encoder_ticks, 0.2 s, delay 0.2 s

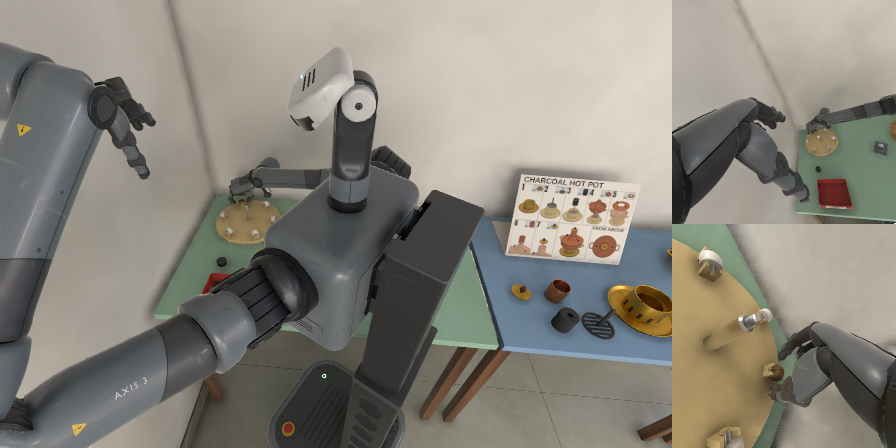R joints 31 41 -36 69 54 -32 -32, 708 -314 799, 31 -20 -93, 73 68 10, 24, tips 17 18 123, 26 74 125, 6 44 75, -13 41 67. L joints 37 96 26 129 131 -76 32, 360 149 1381, 0 -33 -94, -77 61 -21, 96, tips 17 13 122, 29 -106 123, 6 -107 125, -18 -107 121. Torso joints 694. Base. Camera -164 397 1678, 37 -63 -68, -84 -55 5
2398,2512,1644,2830,2661,1681,1682,24,17,18,123,26,74,125,6,44,75,-13,41,67,2469,3138,2344,3520,3543,1184,2415,96,17,13,122,29,-106,123,6,-107,125,-18,-107,121,694,0,0,2048

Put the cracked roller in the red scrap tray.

2399,2506,1641,2819,2664,1688,1675,20,17,23,123,26,70,125,6,44,74,-13,41,66,2469,3138,2344,3520,3543,1184,2415,96,17,13,122,29,-106,123,6,-107,125,-18,-107,121,694,0,0,2048
